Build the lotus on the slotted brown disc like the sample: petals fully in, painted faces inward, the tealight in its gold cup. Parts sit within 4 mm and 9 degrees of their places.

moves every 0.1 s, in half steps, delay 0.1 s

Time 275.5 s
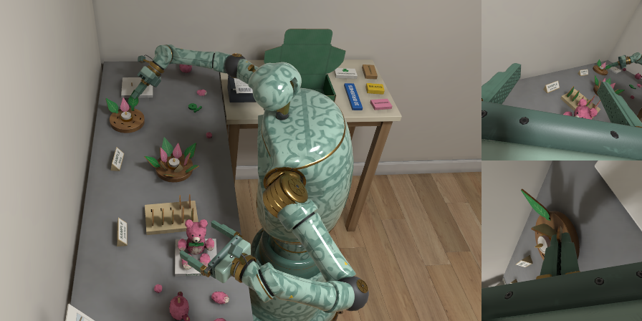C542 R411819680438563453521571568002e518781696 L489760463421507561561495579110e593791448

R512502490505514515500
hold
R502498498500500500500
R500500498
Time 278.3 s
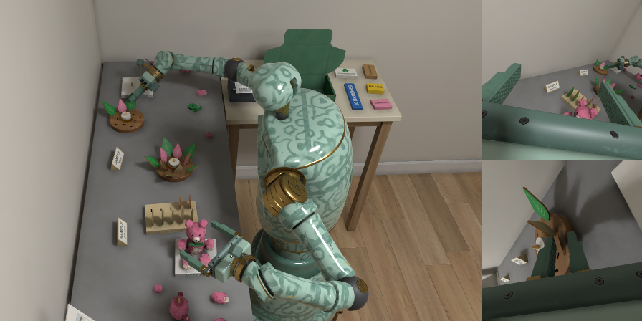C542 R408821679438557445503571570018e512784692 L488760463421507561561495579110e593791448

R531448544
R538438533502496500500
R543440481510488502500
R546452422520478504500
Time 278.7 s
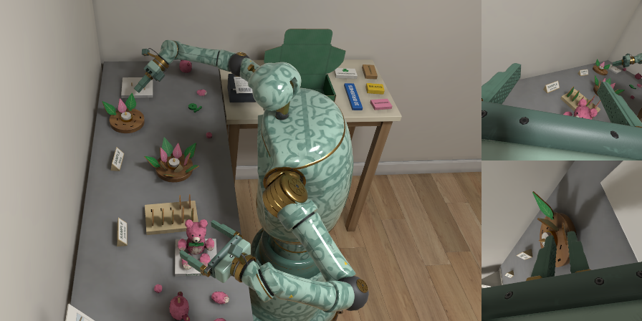C542 R414810686439557445501570572018e519778697 L488760463421507561561495579110e593791448

R550462386525468508500
R550468374526460510500
R551476372528456510500e507480506
R551484370528454510500
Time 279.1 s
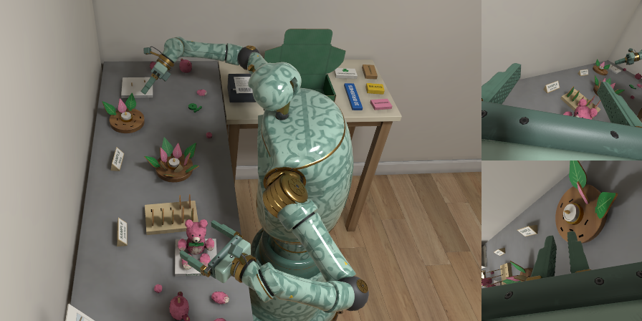C542 R424802662449564443480555581018e525773700 L488760463421507561561495579110e593791448

R551490370528452512500
R552496368526448512500
R549500370524446513500
R549502370524442513500
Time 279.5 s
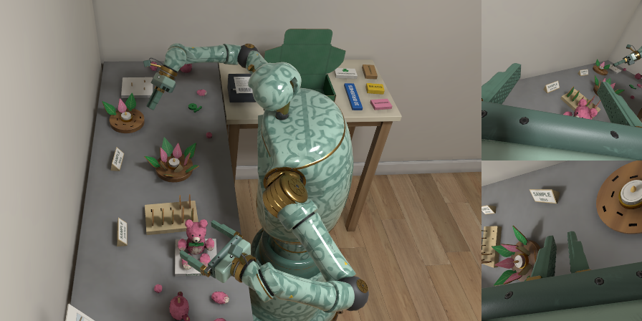C542 R435800636463572441447536577018e519773698 L488760463421507561561495579110e593791448

R551502370524440513500
R551500372519440515500
R551500372515440514500
R551502372513442513500
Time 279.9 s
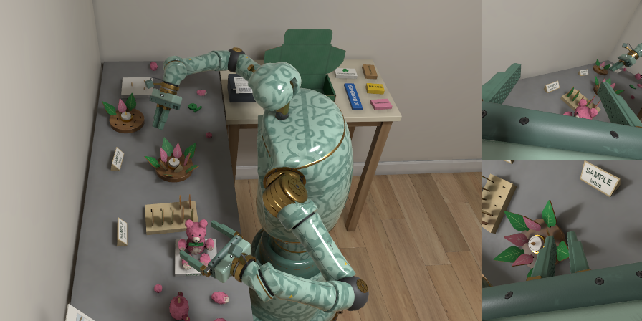C542 R446801608480578441416517551018e505775689 L488760463421507561561495579110e593791448

R551504372510442512500e422494434
R551504372508444512500
R550508374506448511500
R550510374504454509500
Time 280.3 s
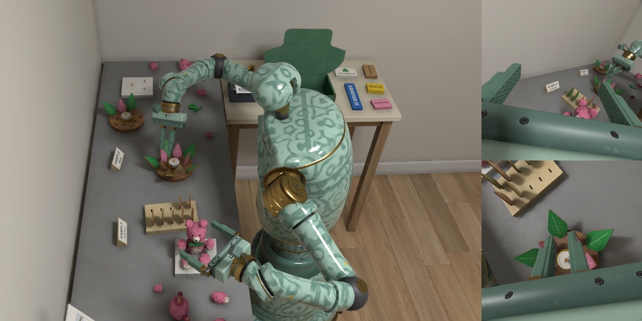C542 R457802581497582443401506513018e489774674 L488760463421507561561495579110e593791448

R548514377501460506500
R546516385499464506500
R537514408499474506500
R524508436499484504500
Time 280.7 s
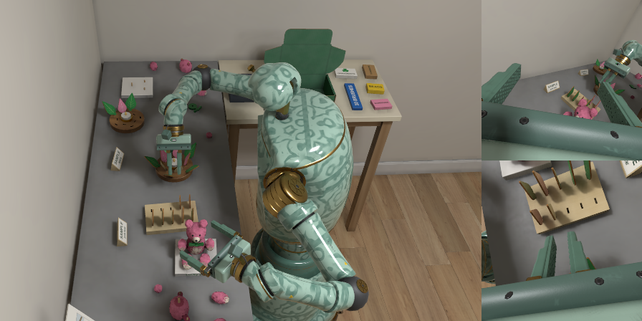C542 R467805557509583445401501484018e478775654 L488760463421507561561495579110e593791448

R511502468
hold
hold
hold
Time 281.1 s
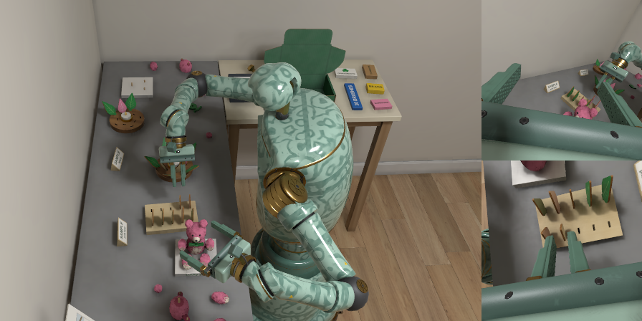C542 R469806550511583446402500480018e477775651 L488760463421507561561495579110e593791448

hold
hold
R502526492
R506550483
R507560479
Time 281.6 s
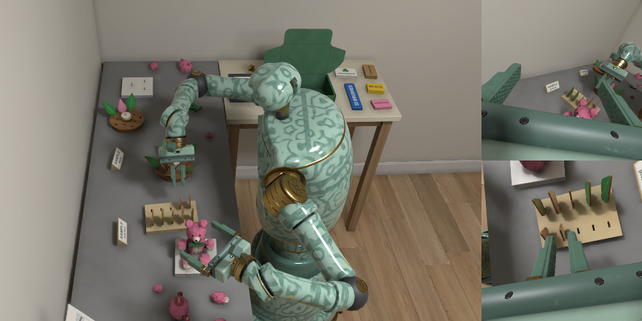C542 R469808550511583445402500480018e477776650 L489760463421507561561495579110e593791448

R506554481
R505542487
R504526493
R503512497
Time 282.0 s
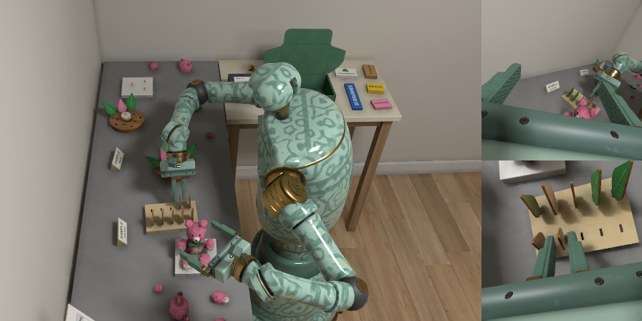C542 R470820546511583445402500480018e478783647 L488760463421507561561495579110e593791448

hold
hold
R500498502500500500482
hold
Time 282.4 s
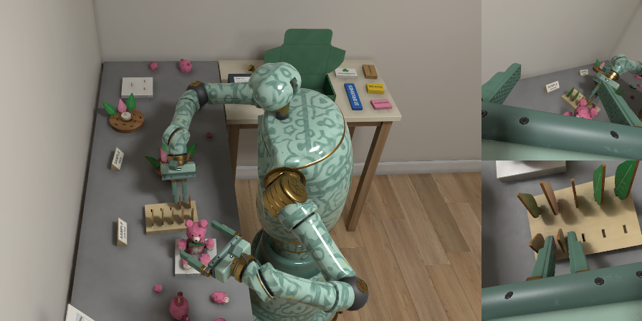C542 R471821545511583445402500480018e478783647 L488760463421507561561495579110e593791448

hold
hold
hold
hold
R500472500
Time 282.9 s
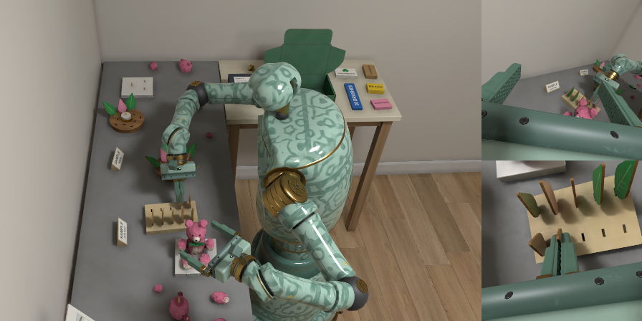C542 R470821546511583445402500480002e478783647 L488760463421507561561495579110e593791448

R500444500
R499422504
R497416514500502498500
R482430545503516495500
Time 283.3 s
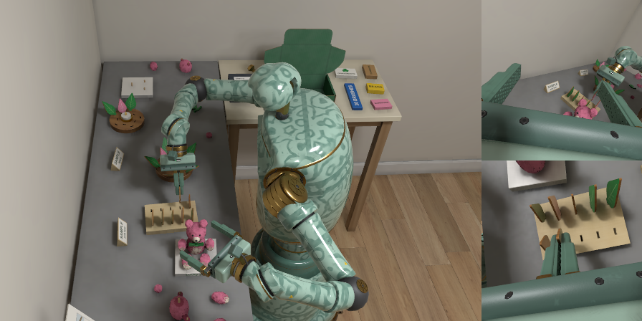C542 R470807547510583445402500481002e476775648 L488760463421507561561495579110e593791448

R468448579506532491500
R459466604506548489500
R455480611509558486500
R453488612509564486500
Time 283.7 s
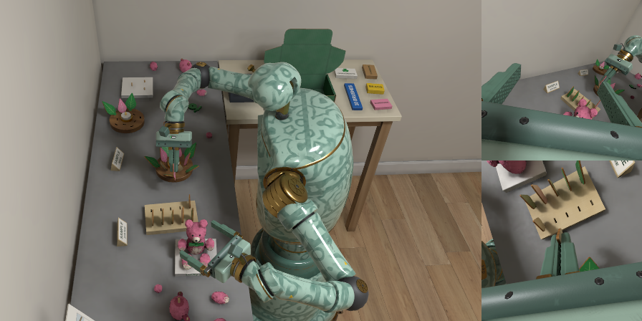C542 R463799563502585447400507507002e479770658 L488760463421507561561495579110e593791448

R453490610507566487500
R453496612503568486500
R452498614501568488500
R456500609498568489500
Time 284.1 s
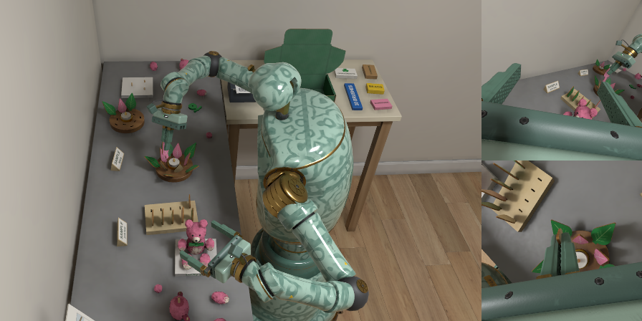C542 R451797590485587453420517558002e492768678 L488760463421507561561495579110e593791448

R459500602498568491500
R458500597494568490500
R459498595492566492500
R458500599489568494500
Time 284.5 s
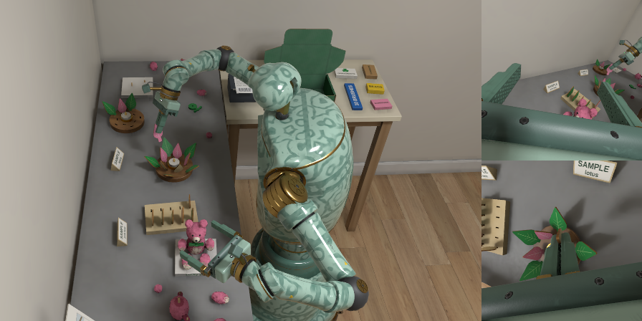C542 R442797611470587461458525587002e502768688 L488760463421507561561495579110e593791448

R459500602488566497500
R458502607486566499500
R455504611482566498500
R455510611480566500500
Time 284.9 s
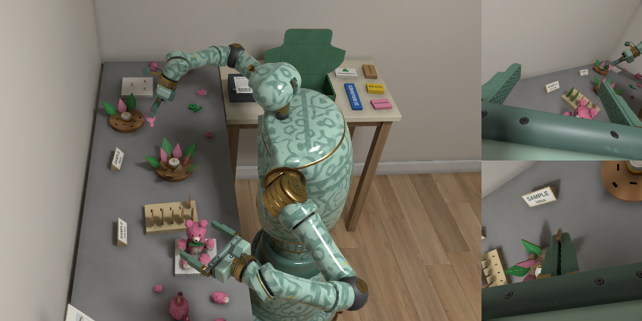C542 R433798633455584469503536593002e512770695 L488760463421507561561495579110e593791448

R456516609477564501500
R456524609477562503500
R457532609476558505500
R460540600478548505500
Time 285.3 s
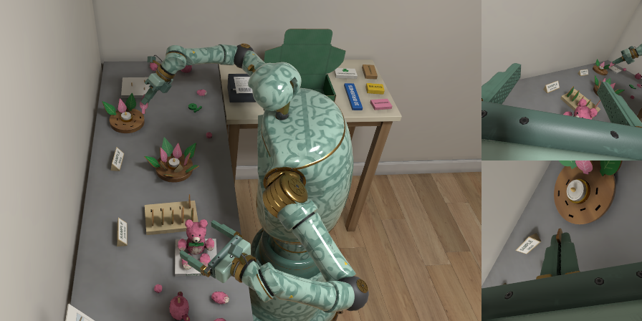C542 R423803656442579478542551575002e520772698 L488760463421507561561495579110e593791448

R464548580485536505500
R472552545491520502500
R483548511
R493528496
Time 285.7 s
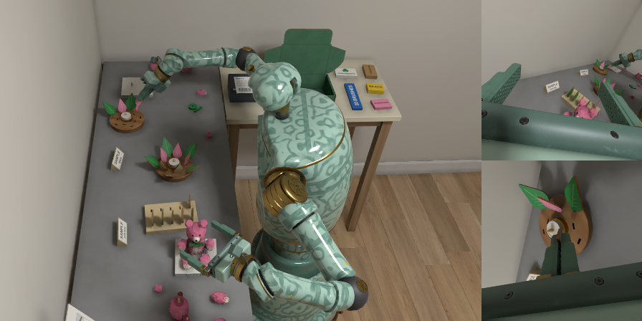C542 R417813667438576482553558563002e521776698 L488760463421507561561495579110e593791448

R498510498
R500500498
hold
R500500498500500500500
R495510503
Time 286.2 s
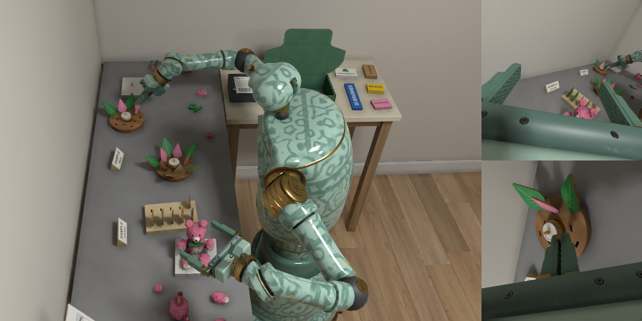C542 R417814666438576482553557563002e521777698 L488760463421507561561495579110e593791448

R490520506502502502500
R488522510
R489516512
R493508513
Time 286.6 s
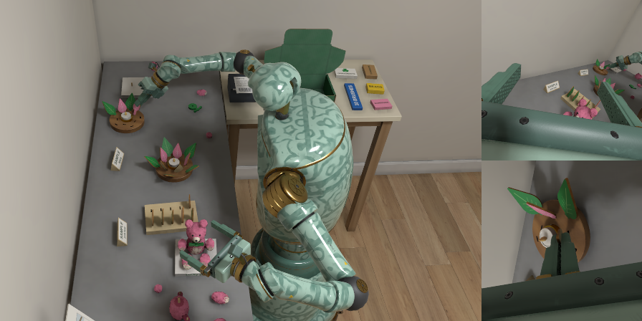C542 R415818668437576483553557563002e520779697 L488760463421507561561495579110e593791448

R495504511
R498504510
R500504508502500498500
R500502500517506498500
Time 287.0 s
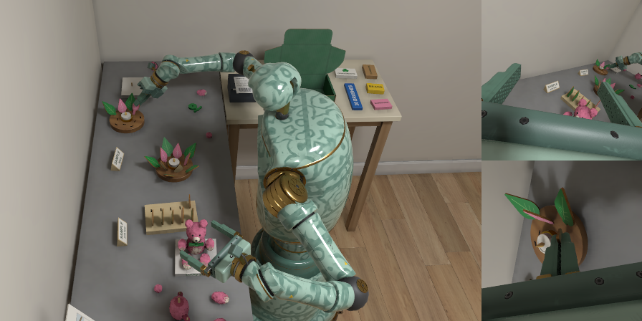C542 R414819670437576483552557563002e519779697 L489760463421507561561495579110e593791448

R500502492534512495500
R498500481544514495500
R498500481544514497500
R499498487529508500500
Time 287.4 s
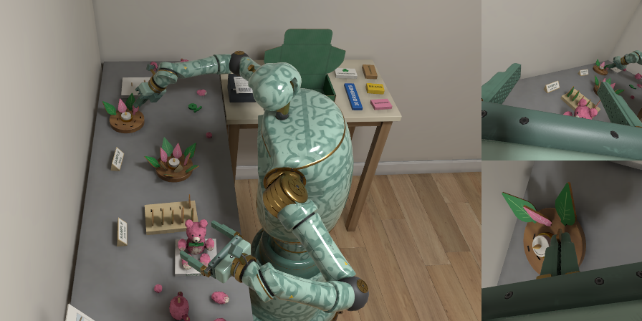C542 R414820667439579511560537571002e513778694 L488760463421507561561495579110e593791448

hold
hold
R500498498500500500500
hold
